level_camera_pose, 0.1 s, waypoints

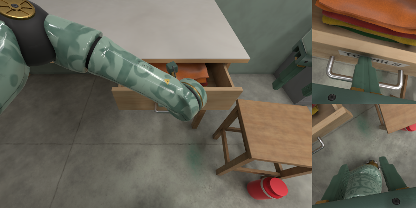R 311 238 219, 0 100 9, 96 2 -29, 53. L 61 403 320, 0 77 64, 100 0 0, 0. Base. Head 0 54. Camera 1159, 0 81 58, 100 0 0
R578560305500600509596502471053 L515601330500577564600500500000 B500500500 E500500

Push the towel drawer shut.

L515601345501577564600499500000 E500501
